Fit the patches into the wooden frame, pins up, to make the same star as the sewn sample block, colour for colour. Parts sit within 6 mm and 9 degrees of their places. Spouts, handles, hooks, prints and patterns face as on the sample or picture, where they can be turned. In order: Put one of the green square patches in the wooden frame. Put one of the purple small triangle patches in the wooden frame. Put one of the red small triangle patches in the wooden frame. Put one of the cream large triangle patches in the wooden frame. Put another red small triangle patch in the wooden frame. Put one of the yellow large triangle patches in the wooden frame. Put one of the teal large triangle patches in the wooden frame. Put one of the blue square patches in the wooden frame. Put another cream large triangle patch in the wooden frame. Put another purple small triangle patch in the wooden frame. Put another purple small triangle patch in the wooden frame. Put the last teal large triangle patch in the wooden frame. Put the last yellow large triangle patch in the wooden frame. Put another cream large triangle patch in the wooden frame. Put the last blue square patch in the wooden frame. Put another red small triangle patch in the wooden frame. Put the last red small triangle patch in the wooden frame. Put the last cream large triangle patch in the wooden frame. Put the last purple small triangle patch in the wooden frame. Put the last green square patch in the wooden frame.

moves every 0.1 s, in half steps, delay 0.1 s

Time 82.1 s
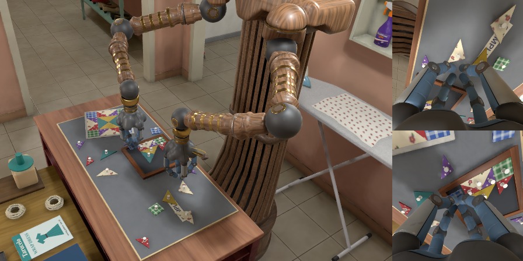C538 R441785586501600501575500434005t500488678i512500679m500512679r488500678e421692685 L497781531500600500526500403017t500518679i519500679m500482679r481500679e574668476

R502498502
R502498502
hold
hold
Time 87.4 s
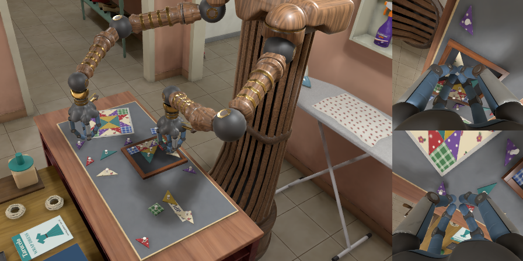C538 R385781590501600500540500409017t500482678i518500679m500518679r482500679e420688686 L485785580501600499530499405005t500512679i513500678m500487679r488501679e534686493

R457496502499510504500 L489498543
R484498500499506504500 L497498520500500502500
R498498500 L501498506
hold
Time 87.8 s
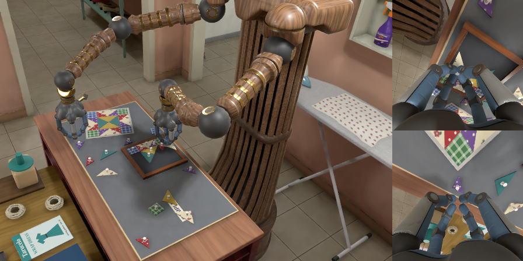C538 R373781591501600500532499405017t500482678i518500679m500518679r482500679e420688682 L481785590501600499531499405005t500512679i513500678m500487679r488501679e525689500

L502500500
hold
hold
hold
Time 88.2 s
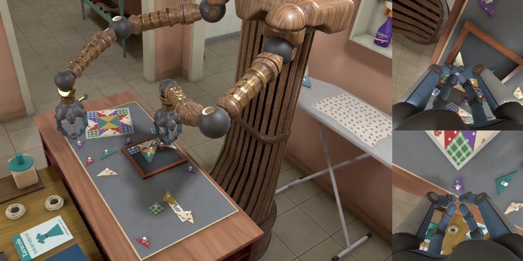C538 R373781591500600500532500405017t500482678i518500679m500518679r482500679e420688683 L481785591501600500531499405005t500512679i513500678m500487679r488501679e525689500

L504498499
R504498499
hold
L502500498
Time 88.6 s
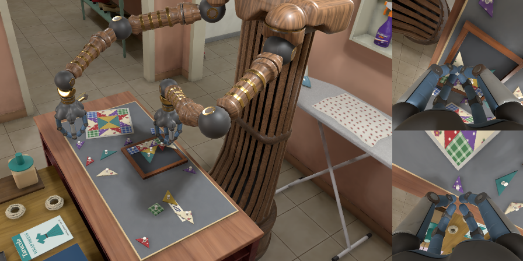C538 R373781591500600500532500405017t500482678i518500679m500518679r482500679e420688682 L482785591501600500531499405005t500512679i513500678m500487679r488501679e525689500

hold
hold
R505504505 L504506501
R509512509 L504516501500498500500
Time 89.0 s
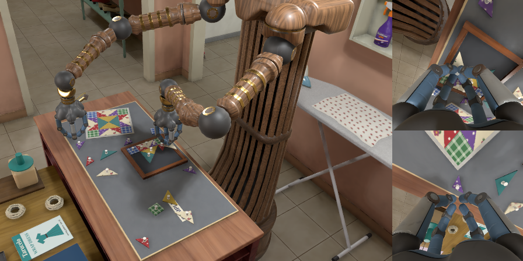C538 R373781591500600500532500405017t500482678i518500679m500518679r482500679e420688682 L482785590501600500531499405005t500512679i513500678m500487679r488501679e525689500

R510522516 L502524498
R511530520 L502528498
R510536516 L502524498
R508538511 L502518500
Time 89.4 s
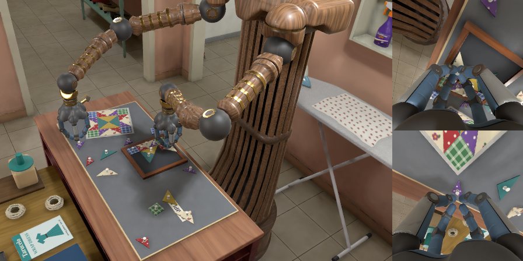C538 R375786594500600500532500405017t500482678i518500679m500518679r482500679e421691685 L482790590501600500532499405005t500512679i513500678m500487679r488501679e526693501

R505532507e506518489 L502512500
R504524503e504510486 L502508502
R504516501 L502504502
R504510501 L503502505
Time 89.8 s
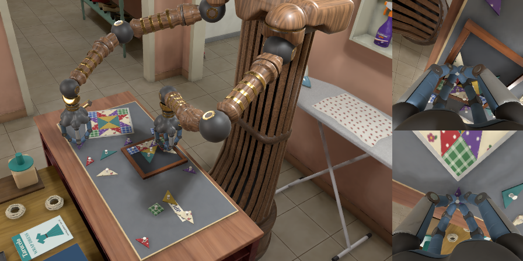C538 R376793595500600500532500405017t500482678i518500679m500518679r482500679e421694686 L482793590501600500532499405005t500512679i513500678m500487679r488501679e526694501

L503500507
hold
R502498500 L502498502
hold
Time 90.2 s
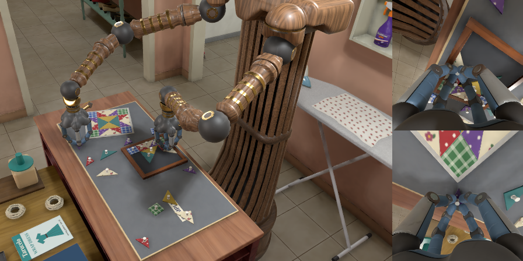C538 R376795595500600500532500405017t500482678i518500679m500518679r482500679e422695685 L482794591501600500532499405005t500512679i513500678m500487679r488501679e525695502

hold
hold
Rt500504500i496500500m500495500r506500499 Lt500494497i492501496m500509495r508500496
Lt500499500i499500500m500501500r501500500
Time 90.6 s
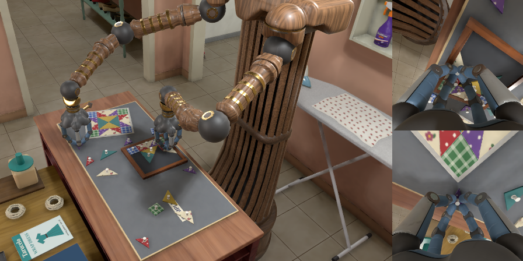C538 R376795595500600500532500405017t500482678i518500679m500518679r482500679e422695685 L481793591501600500532499405005t500512679i513500678m500487679r488501679e525695502

Rt500504501i495500500m500495500r506500500 Lt500501500i501500500m500499500r499500500
Rt500504500i495500500m500494500r505500500 Lt500501500i502500500m500498500r499500500
Rt500505500i499500500m500494500r499500500 Lt500502499i502500499m500498499r498500499
Rt500503498i495500497m500495497r505500497 L502500500t500503499i503500499m500497499r497500499
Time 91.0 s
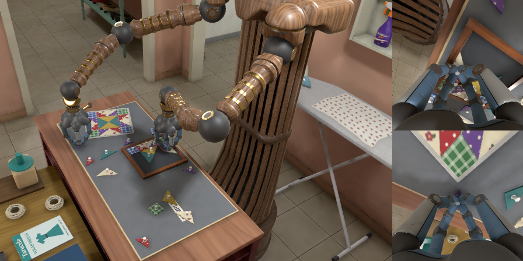C538 R376795595500600500532500405009t500486679i514500679m500514680r487500680e422695685 L482793591501600500532499405009t500514680i515500679m500485680r486501679e525695502

Rt500507495i489500493m500489492r511500493 Lt500504499i504500499m500496499r496500499
Rt500510492i483500489m500484488r518500489 Li502500500
Ri484500490 Li501500501
Rt500510494i485500491r516500491
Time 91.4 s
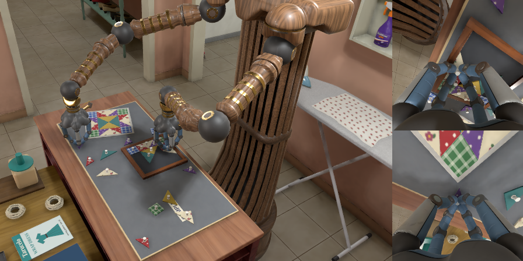C538 R376795595500600500532500405006t500487678i513500678m500512678r488500678e422695685 L481794591501600500532499405016t500518678i518500678m500482678r483501678e525695502

R504492501m500485491 L502494500i500500501
R504484501 L502484500
R502470500 L504472501e497480495
R502458500 L504458499r500499501e497474493
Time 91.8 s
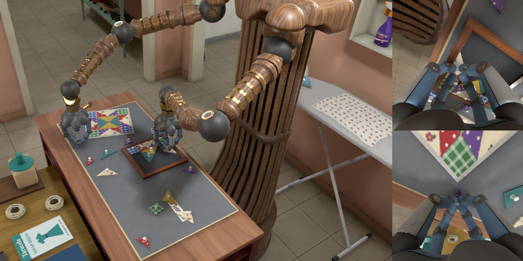C538 R376794595500600500532500405006t500487678i513500678m500512678r488500678e422695686 L481792591501600500532499405018t500518678i518500679m500481678r482501678e525694502

R510456498500506500500 L505456497500504500500e500472490
R525466496500514500500 L509466491500512500500
R548478489500528500500 L519480483500522500500
R573490483500544500500e502504502 L531488472500532500500
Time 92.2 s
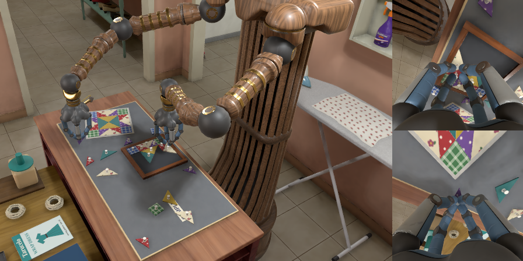C538 R378786595500600500527500404006t500487678i513500678m500512678r488500678e420691688 L482784590500600500528500404018t500518678i518500679m500481678r482500679e525688500

R594498478500556498500e508524503 L538494463500540500500
R603498477500562498500e510538498 L540496462500546500500
R607498478500564498500e511538494 L541496460500546500500
R607498478500566500500e510532489 L541496460500546500500
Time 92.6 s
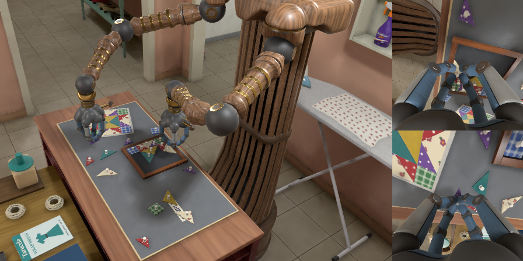C538 R397785590500600499487499401006t500487678i513500678m500512678r488500678e422695691 L489782583500600500498500400018t500518678i518500679m500481678r482500679e531681494

R605500478500566500500e511532483 L540496462500548498500
R607500476500566498500 L541496460500548498500
R609500476500568498500 L543496458500548500500
R611500477500568498500 L543496460500550500500
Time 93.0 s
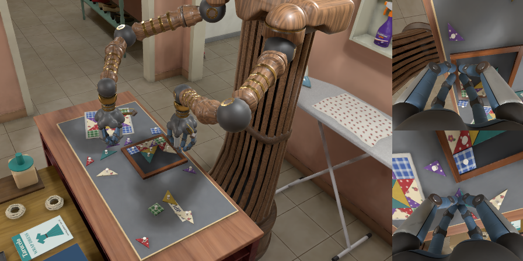C538 R420785585499600500441499419006t500487678i513500678m500512678r488500678e424702689 L498782574500600500463500407018t500518678i518500679m500481678r482500679e539672488

R607498476500566498500e519540467 L540496462498548500500
R592498480500556498500 L535496467498540500500
R569500486500544500500 L526496474500532500500
R542500492500528500500 L517498484500520500500
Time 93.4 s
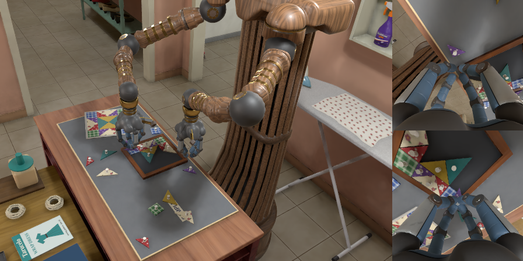C538 R442784580500600500410500456006t500487678i513500678m500512678r488500678e428711684 L506781566500600499433499426018t500518678i518500679m500481678r482500679e547663484

R521498497500514498500 L507498495500508500500
hold
R502500502
hold
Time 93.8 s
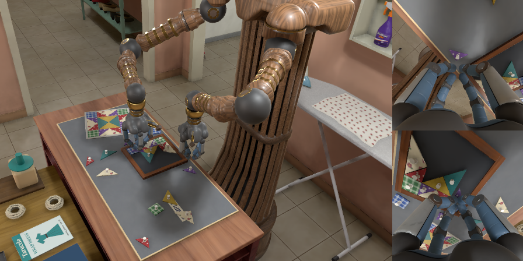C538 R448785579500600500405500469006t500487678i513500678m500512678r488500678e430715681 L509781563499600500426500433018t500518678i518500679m500481678r482500679e550660483

hold
hold
hold
R499498504
